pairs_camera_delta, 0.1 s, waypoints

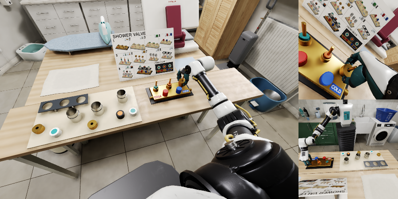R 214 -117 833, -2 63 77, -37 -72 58, 38, tips 14 20 124, 25 72 125, 6 74 125, -10 41 57, -21 41 52. Base. Camera 630, 2 -63 -78

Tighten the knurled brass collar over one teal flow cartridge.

rotation rx=-0.4 ry=+21.5 rz=+26.5 grip=-15 thumb thumb_x=+4 thumb_y=+35 thumb_z=-12 index index_x=-3 index_y=-18 index_z=-5 middle middle_x=-1 middle_y=-18 middle_z=-6 ring ring_x=+0 ring_y=+0 ring_z=+0 little little_x=+0 little_y=+1 little_z=-2 | base forward=+0 left=+0 turn_left=+0.0
